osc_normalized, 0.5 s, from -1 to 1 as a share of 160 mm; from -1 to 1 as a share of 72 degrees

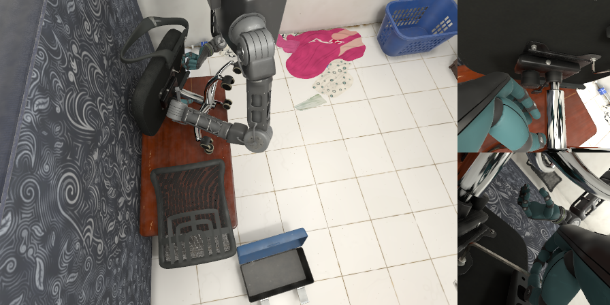R 262 -87 775, 96 -18 21, 19 98 -1, 0, tips 18 38 107, 20 51 108, 7 45 63, -10 43 56. L 288 93 697, -69 -38 -62, -73 42 55, 22, tips 15 -29 124, 21 -66 126, 4 -66 125, -12 -66 122. Base. Camera 322 795 1839, -12 -32 -94, -95 32 1

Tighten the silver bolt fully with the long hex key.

[-0.014, -0.094, -0.010, 0.106, -0.043, 0.012, 1.00, 0.000, 0.000, 0.000, 0.000, 0.000, 0.000, 0.000, 0.000, 0.000, 0.000, 0.000, 0.000, 0.000, 0.000, 0.000, 0.000, 0.000, 0.000, 0.54, 0.000, 0.000, 0.000, 0.000, 0.000, 0.000, 0.000, 0.000, 0.000, 0.000, 0.000, 0.000, 0.000, 0.000, 0.000]
